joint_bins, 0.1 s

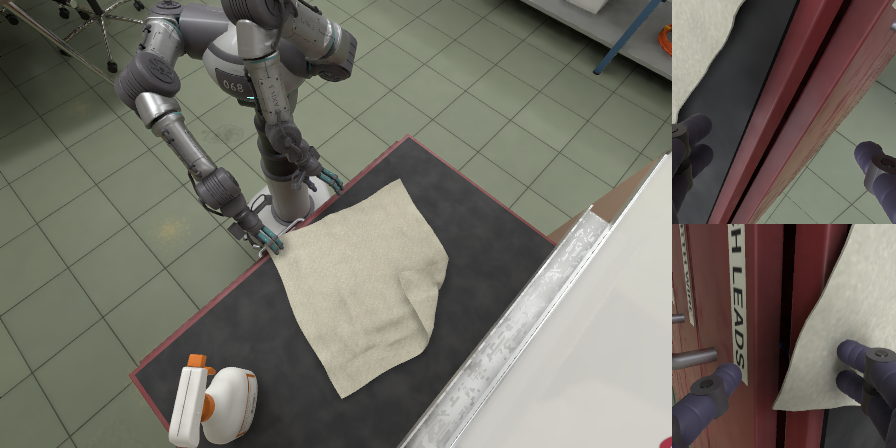R joints 109 -14 44 64 -29 -26 -23, 408 132 896, 22 52 -82, 33 75 57, 42, tips 0 -25 96, 8 29 97, -8 28 96. L joints 153 -24 4 135 -38 -20 129, 256 220 918, 10 51 -85, -16 -84 -52, 64, tips 0 38 96, 8 -37 97, -8 -37 97. Torso joints 296. Camera 653 327 1609, -41 -9 -91, -22 98 1

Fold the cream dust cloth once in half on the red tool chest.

129 129 128 130 128 129 128 118 128 127 129 128 129 128 128 129 128 128 128 128 128 128 128 128 196 128 128 128 128 128 128 128 128 128 128
